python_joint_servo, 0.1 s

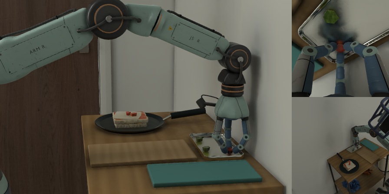R joints 3 48 55 0 66 -20, 634 -32 19, 0 0 -100, 96 29 0, 15, tips 0 -16 146, 14 8 146, -13 8 146. Torso joints 152. Base. Camera 143 -1168 457, 21 95 -24, 98 -22 0
arm.servo_j([0.048, 0.836, 0.956, 0.006, 1.153, -0.346])
arm.gripper.move(0.015)
arm.move_thumb(0.000, -0.016, 0.146)
arm.move_index(0.014, 0.008, 0.146)
arm.move_middle(-0.013, 0.008, 0.146)
torso.move(0.152)
base.move(0.000, 0.000, 0.000)

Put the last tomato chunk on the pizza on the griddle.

arm.servo_j([0.048, 0.830, 0.954, 0.006, 1.161, -0.346])
arm.gripper.move(0.013)
arm.move_thumb(0.000, -0.015, 0.146)
arm.move_index(0.013, 0.007, 0.146)
arm.move_middle(-0.013, 0.007, 0.146)
